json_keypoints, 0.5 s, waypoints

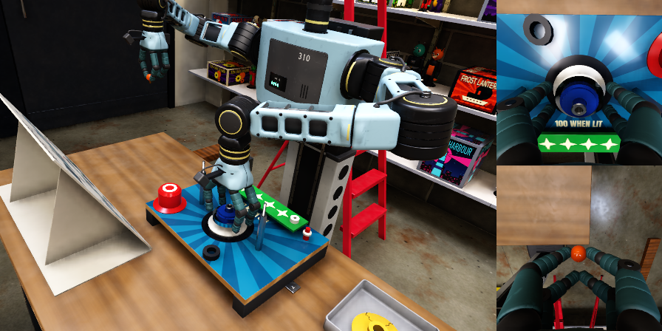R 306 -394 221, 0 0 -100, 0 -100 0, 16, tips 19 -17 131, 19 15 130, -19 6 128, -19 -6 128. L 443 147 81, 0 0 -100, 1 -100 0, 70, tips 19 43 131, 19 -43 131, -19 -43 131, -19 43 131. Base. Camera 850 576 534, -63 -60 -49, -73 68 10
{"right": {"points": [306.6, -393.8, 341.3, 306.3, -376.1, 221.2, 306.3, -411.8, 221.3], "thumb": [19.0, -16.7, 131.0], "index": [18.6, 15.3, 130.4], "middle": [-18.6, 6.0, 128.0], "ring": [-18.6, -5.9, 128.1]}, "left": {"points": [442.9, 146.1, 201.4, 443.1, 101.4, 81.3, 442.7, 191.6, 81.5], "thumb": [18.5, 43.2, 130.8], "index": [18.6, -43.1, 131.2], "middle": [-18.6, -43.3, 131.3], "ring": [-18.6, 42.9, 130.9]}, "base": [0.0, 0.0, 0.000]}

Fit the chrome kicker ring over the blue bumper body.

{"right": {"points": [306.5, -392.9, 341.3, 306.4, -383.6, 221.2, 306.5, -403.9, 221.4], "thumb": [19.3, -6.8, 127.8], "index": [13.6, 0.2, 124.4], "middle": [-18.6, -0.9, 124.6], "ring": [-18.6, 0.9, 124.8]}, "left": {"points": [449.5, 151.7, 249.0, 450.1, 107.6, 128.9, 449.5, 196.3, 129.0], "thumb": [18.4, 41.7, 130.8], "index": [18.6, -41.8, 131.2], "ring": [-18.6, 41.7, 130.9]}, "base": [0.3, -0.2, 0.000]}
